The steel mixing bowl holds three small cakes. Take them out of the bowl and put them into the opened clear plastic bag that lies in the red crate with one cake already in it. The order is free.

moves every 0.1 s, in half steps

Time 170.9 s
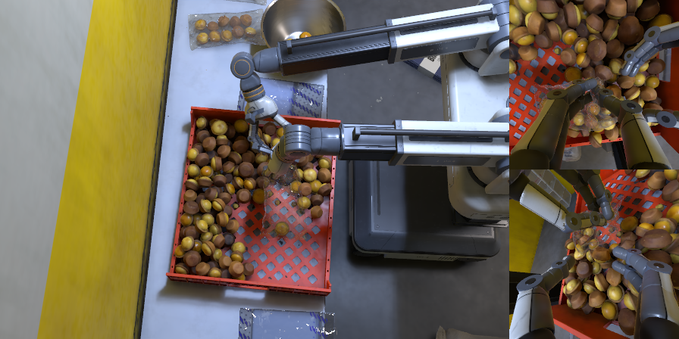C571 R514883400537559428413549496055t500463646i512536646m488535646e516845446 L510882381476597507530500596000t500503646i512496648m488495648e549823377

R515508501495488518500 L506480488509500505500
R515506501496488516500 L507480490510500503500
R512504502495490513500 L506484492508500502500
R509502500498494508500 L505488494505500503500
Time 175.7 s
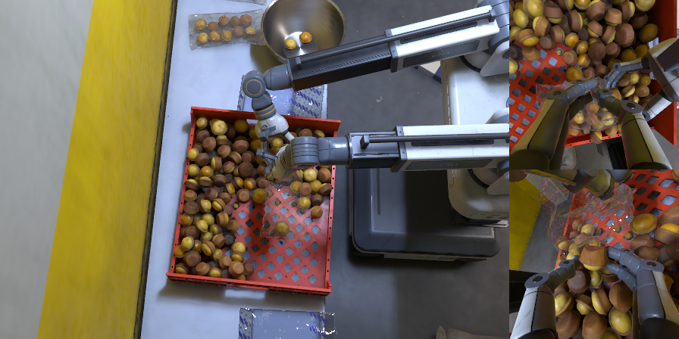C571 R521894391536562430410544493032t500475645i512525646m488524646e523852438 L511878379473595515530493595000t500503646i512496648m488495648e552821371

Rt500502500
Ri500498500
Rm500499500
hold
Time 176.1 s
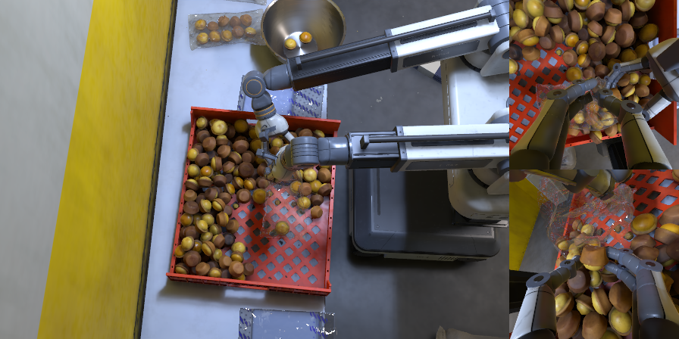C571 R521894391536562430410544493030t500477645i512524647m488523646e523852438 L511878379473595515530493595000t500503646i512496648m488495648e552821371

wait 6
Rt500502500i500498500m500499500
hold
hold
Rt500502500i500497500m500498500
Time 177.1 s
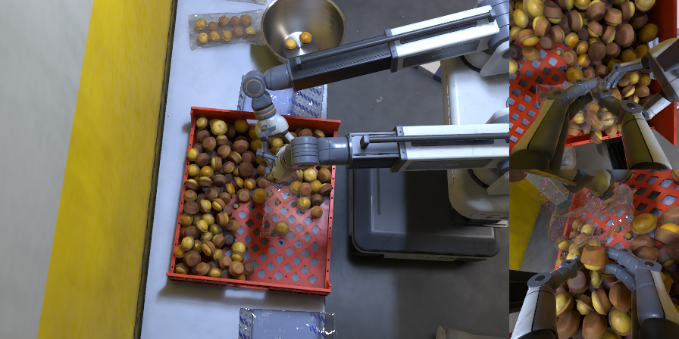C571 R521894391536562430410544493027t500478645i512523647m488522646e523852438 L511878379473595515530493595000t500503646i512496648m488495648e552821371

L504494497502500501500
R501496503i500498499 L505490491505500503500
R500494504i500498499 L506486489507500504500
R497492505 L507484490507500504500
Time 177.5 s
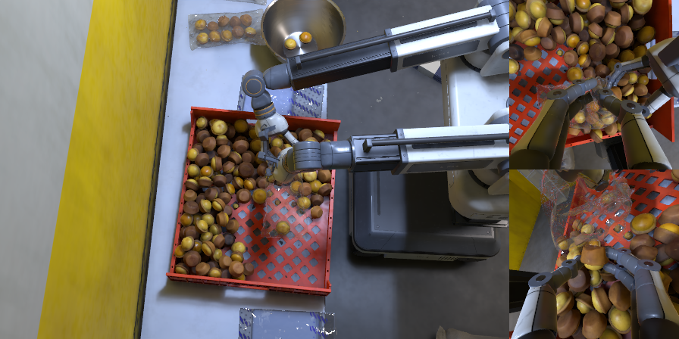C571 R520893392536562430410544493025t500479645i512522646m488520646e523852439 L511876377472594519530490595000t500503646i512496648m488495648e554820368

R497492505 L507484490507500504500
R500494504i500499500 L507486490507500504500
R501496503 L504490493
R501496503 L504494497502500501500
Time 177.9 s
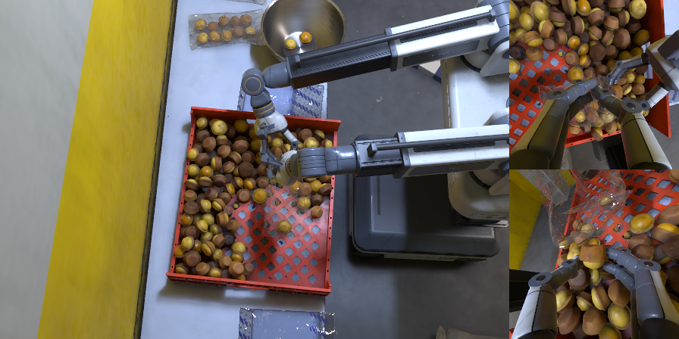C571 R520893393536562430410544493025t500479645i512522647m488520646e523851439 L512874376470593522530487594000t500503646i512496648m488495648e556819365

hold
hold
hold
hold
hold
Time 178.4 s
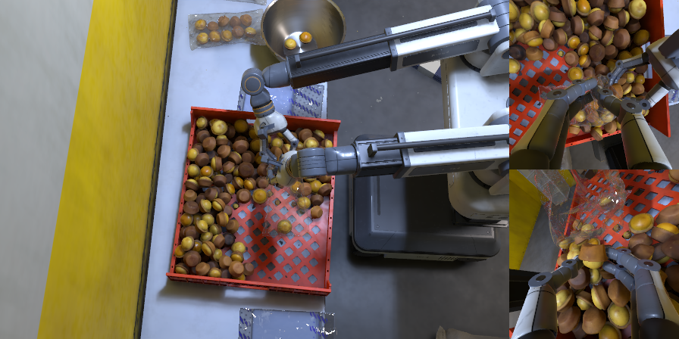C571 R520893393536562430410544493025t500479645i512522647m488520646e522851439 L512874376470593523530487594000t500503646i512496648m488495648e556819365

hold
hold
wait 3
R502496501 L502494496502500501500
L504490493505500503500
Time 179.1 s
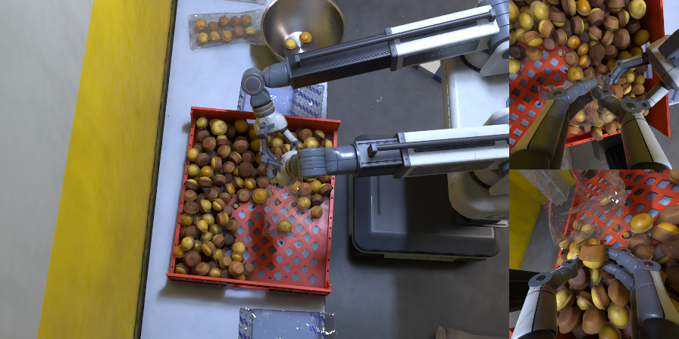C571 R520893393536562430410544493025t500479645i512522647m488520646e523851439 L512874375470592523530487594000t500503646i512496648m488495648e556819364

R501494503 L506488492507500504500
R500494504 L507488490505500503500
L506488492505500503500
R501496503 L505488494505500503500
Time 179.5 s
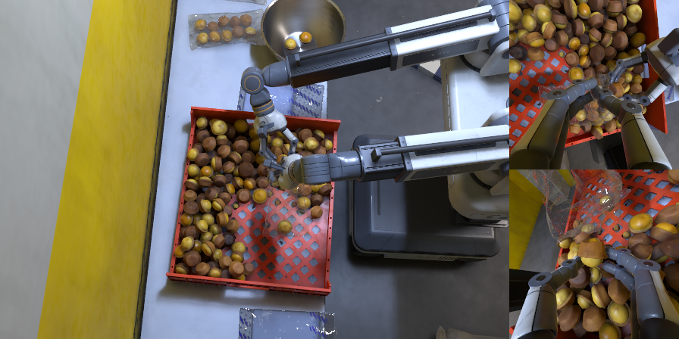C571 R519892393536562430410544493024t500479645i512522647m488520646e522851440 L513872374468591527530483594000t500503646i512496648m488495648e558818361

hold
L502494496
hold
R500496500
